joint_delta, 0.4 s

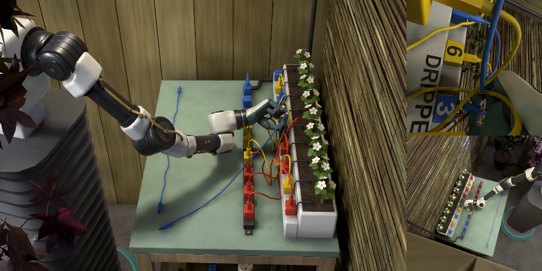R joints 6 36 46 -88 -48 73, 401 -700 132, -11 -98 -20, 90 -18 40, 2, tips 16 34 107, 19 56 108, 7 46 62, -10 44 56, -22 42 51. Torso joints 439. Base. Camera -960 -911 1242, 71 27 -65, 32 -95 -4

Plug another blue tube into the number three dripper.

R507497483485501515498t502513493i502489494m500500500r500500500l500500500 B500500500
